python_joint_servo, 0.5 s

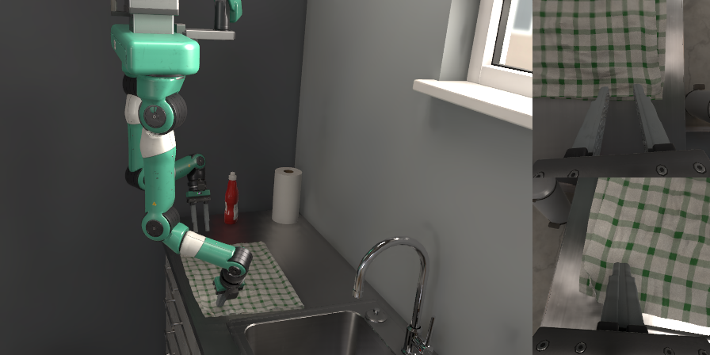R joints 31 -8 86 -154 98 -127, 171 -181 22, -5 53 -85, 100 9 0, 0. L joints 30 -9 107 -157 108 -111, 201 210 88, 2 -41 -91, -100 -6 0, 32. Torso joints 529. Base. Camera -215 -1568 927, 33 89 -33, 94 -33 6
right.servo_j([0.543, -0.137, 1.497, -2.694, 1.706, -2.220])
right.gripper.move(0.000)
left.servo_j([0.517, -0.152, 1.863, -2.742, 1.884, -1.941])
left.gripper.move(0.032)
torso.move(0.529)
base.move(0.000, 0.000, 0.000)

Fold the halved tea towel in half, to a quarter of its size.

right.servo_j([0.544, -0.129, 1.462, -2.695, 1.682, -2.232])
